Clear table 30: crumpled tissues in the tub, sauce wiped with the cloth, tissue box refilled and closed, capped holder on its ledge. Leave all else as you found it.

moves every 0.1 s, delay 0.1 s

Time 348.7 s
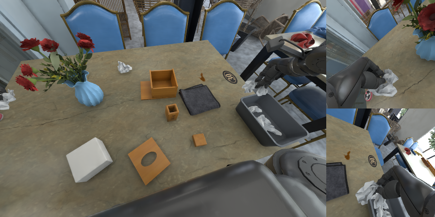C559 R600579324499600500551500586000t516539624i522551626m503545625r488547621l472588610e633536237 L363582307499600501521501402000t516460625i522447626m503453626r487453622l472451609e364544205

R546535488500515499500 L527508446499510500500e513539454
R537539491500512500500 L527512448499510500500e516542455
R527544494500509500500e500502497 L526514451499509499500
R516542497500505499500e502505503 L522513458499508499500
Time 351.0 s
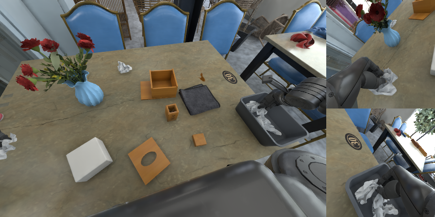C559 R622608318500600500571500570000t516540624i521553626m503547625r487550622l472588610e632534231 L380590272499600501500501400000t516460625i522447626m503453626r487453622l472451609e375570176

Rt499461502i500533499m501530500r500526499l501502499
R499496501t500476500r501510498
R498486501t500492499m501507498r502506498l500503499
R494475502500498500500
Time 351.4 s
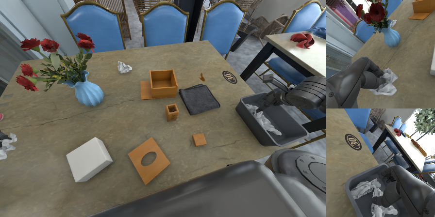C559 R622607318500600500571500570064t515506625i521587626m504584626r486584623l473586610e632534231 L380590272499600501500501400000t516460625i522447626m503453626r487453622l472451609e375570176

R480469508499494498500
R464471514499489497500
R449480520499485495500 L499500502
R443490521500483495500
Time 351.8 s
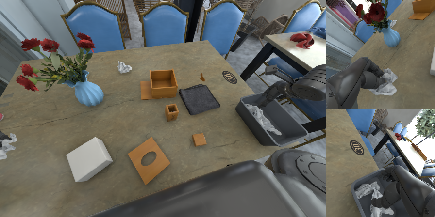C559 R616597321502600500566499575068t515505624i521589625m504588625r488589621l473589609e632534233 L380590272499600501500501400000t516460625i522447626m503453626r487453622l472451609e375570176

R439496523502481494500
R439498522503482494500
R439499522503482494500
R439500522503482495500
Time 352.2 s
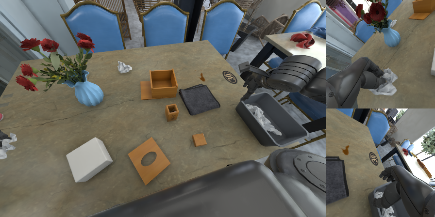C559 R594594329510599503546493588068t515505624i521589625m504588625r488589621l473589609e634540250 L380590272499600501500501400000t516460625i522447626m503453626r487453622l472451609e375570176

R439500522503481495500
R439500522503482495500
R439500522504482494500e473533560
R440500522504482494500
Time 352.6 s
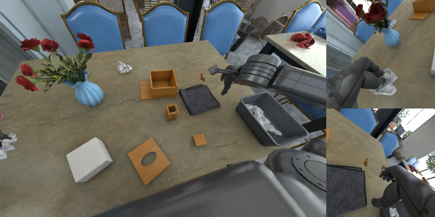C559 R571594338516598510523487596068t515505624i521589625m504588625r488589621l473589609e629554274 L380590272499600501500501400000t516460625i522447626m503453626r487453622l472451609e375570176

R440499521504481494500
R439500521503482495500
R439500521504482495500
R440500521504482495500
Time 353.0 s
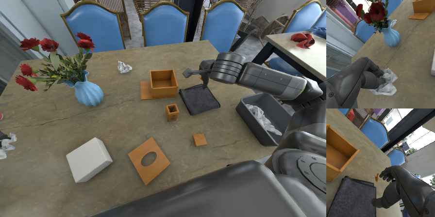C559 R548594346520596519498481598068t515505624i521589625m504588625r488589621l473589609e615564294 L380590272499600501500501400000t516460625i522447626m503453626r487453622l472451609e375570176

R440500521504481495500e458509533
R441500521504481495500e460505529
R441500521504482495500e459503526
R441500521504482495500e457503524
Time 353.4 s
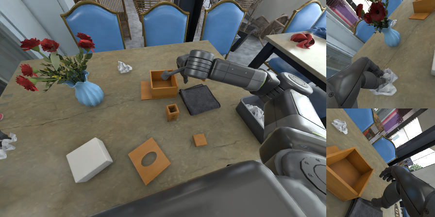C559 R526594355522594528473478594068t515505624i521589625m504588625r488589621l473589609e599568308 L380590272499600501500501400000t516460625i522447626m503453626r487453622l472451609e375570176

R441499521504482495500e457501521
R442500521504482495500e459500518
R441499521504481495500
R442500521504481495500
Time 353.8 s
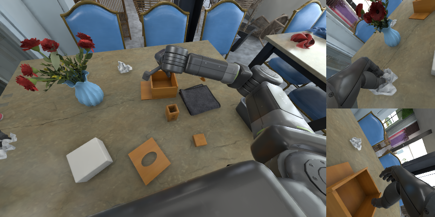C559 R503594364521590537451477584068t515505624i521589625m504588625r488589621l473589609e583569317 L380590272499600500500500400000t516460625i522447626m503453626r487453622l472451609e375570175

R442500521504481495500
R443501521504482495500
R442503521505481496500e458495507
R442506521505481496500e458494505
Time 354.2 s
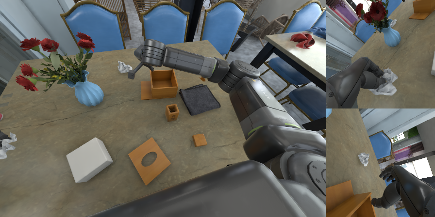C559 R480594372518587546430478568068t515505624i521589625m504588625r488589621l473589609e566568322 L380590272499600500500500400000t516460625i522447626m503453626r487453622l472451609e375570175

R444510521505481497500
R445512521505481497500
R449517519505481498500
R454520518505482498500
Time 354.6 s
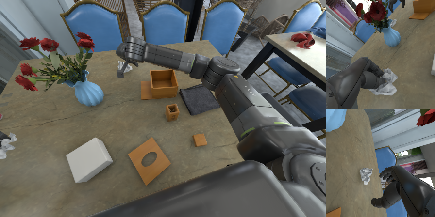C559 R458597381511583555414480547068t515505624i521589625m504588625r488589621l473589609e550566323 L381590272499600500500500400000t516460625i522447626m503453626r487453622l472451609e376570175

R464521514504485499500
R474518511503489501500
R488511506502494501500
hold
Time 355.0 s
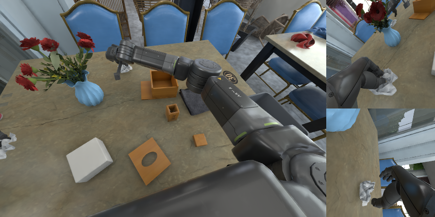C559 R442604387501580560406480528068t515505624i521589625m504588625r488589621l473589609e536568321 L381590272499600500500500400000t516460625i522447626m503453626r487453622l472451609e376570175

hold
R502499499500500501500
hold
hold
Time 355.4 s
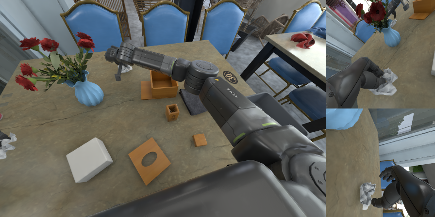C559 R441606388499579561406479526068t515505624i521589625m504588625r488589621l473589609e535568320 L381589272499600500500500400000t516460625i522447626m503453626r487453622l472451609e376570175

hold
R501499501t500502500r500499500
R501504507t500507500i500495500m500495500r500494500l500497500
R501509514l500497500
R502516520t500506500i500495500m500495500r500495500l500498500
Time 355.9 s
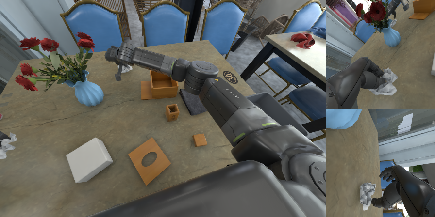C559 R441606389499579561406479526065t515507624i521588625m504587625r488587621l473588610e535569320 L381590272499600500500500400000t516460625i522447626m503453626r487453622l472451609e376570175

R502520523t500504500i500495500m500495500r500495500l499502499
R501524522t500504500i500495500m500495500r500495500l499503498
R501525520t500504500i500495500m500495500r500495500l499506498
R501522514t500504500i500495500m500495500r500495500l499508498
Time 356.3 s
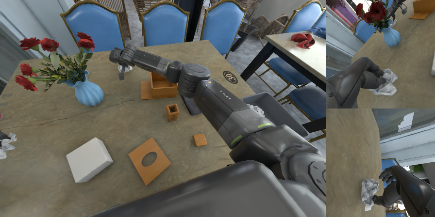C559 R441614397499579561406479526052t515514624i521581625m504580625r488580621l473582611e528570318 L381590272499600500500500400000t516460625i522447626m503453626r487453622l472451609e376570175

R501516510t500504500i500495500m500495500r500495500
R501509505t500504500i500495500m500496500r500495500
Rt500504500i500495500m500496500r500496500
Rt500504500i500495500m500496500r500496500
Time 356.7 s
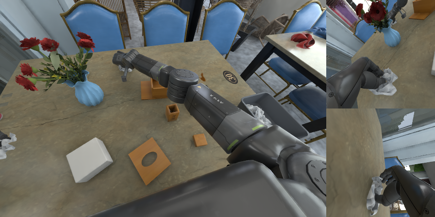C559 R441621402499579561406479526041t515519624i521575625m504574625r488574621l472590609e519572313 L381590272499600500500500400000t516460625i522447626m503453626r487453622l472451609e376570175

R501500499i500495500m500496500r500496500
R501500499t501504500i500495500m500496500r500496500
R501500499i500494500m500496500r500496500
Rt501504500i500494500m500496500r500496500
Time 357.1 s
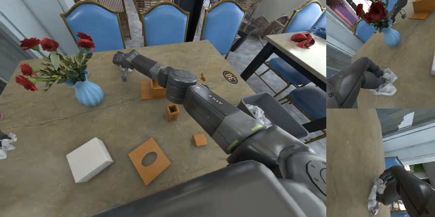C559 R441622402499579561406479526032t514522624i521569626m504569625r488569621l472590609e518572313 L381590272499600500500500400000t516460625i522447626m503453626r487453622l472451609e376570175

R501500499t501504500i500494500m500496500r500496500
Rt501504500i500494500m500496500r500496500
R501500499500500501500t501504500i500494500m500496500r500496500
Rt502504500i500494500m500496500r500496500
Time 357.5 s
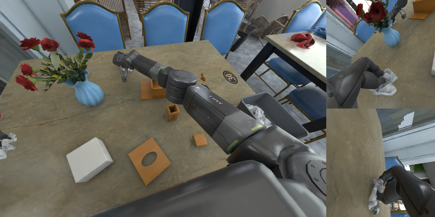C559 R441622402499579561406479526022t513526624i521561626m504564625r488564621l472590609e518572313 L381590272499600500500500400000t516460625i522447626m503453626r487453622l472451609e376570175

Rt502504500i500494500m500496500r500496500
R501500500t502504500i500494500m500496500r500496500
Rt502504500i500493499m500495500r500496500
R501500499t502504500i500493499m500495500r500496500
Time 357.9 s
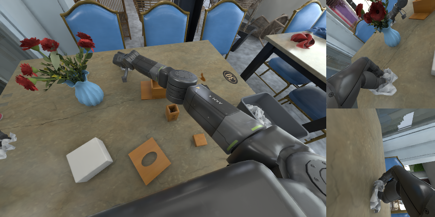C559 R441622402499579561406479526013t513529624i521554626m504560625r488559621l472590609e518572313 L381590272499600500500500400000t516460625i522447626m503453626r487453622l472451609e376570176

Rt502505500m500495500r500496500
Ri500497499m500495500r500496500
Rt502505500m500495500r500496500
Rt501505500m500495500r500495500
